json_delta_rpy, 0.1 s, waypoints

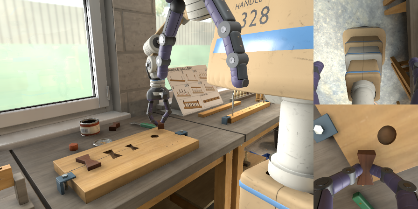R 23 -532 73, -1 0 -100, 96 -28 0, 6, tips 0 -11 145, 0 11 146. L 283 -27 315, 0 0 -100, 0 -100 0, 126, tips 0 75 146, 0 -74 147. Base. Camera 480 198 338, -51 -83 -22, -85 53 -4

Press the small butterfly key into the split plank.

{"right": {"position": {"x": 70.5, "y": 29.1, "z": 4.8}, "rotation": {"roll": 0.4, "pitch": -0.4, "yaw": 11.3}, "grip": 0.00, "thumb": {"thumb_x": 0.0, "thumb_y": 19.7, "thumb_z": -10.2}, "index": {"index_x": 0.0, "index_y": -29.9, "index_z": -17.1}}, "left": {"position": {"x": 0.1, "y": 0.6, "z": 0.1}, "rotation": {"roll": -0.1, "pitch": 0.0, "yaw": 0.0}}, "base": {"forward": -0.4, "left": 0.5, "turn_left": 0.0}}
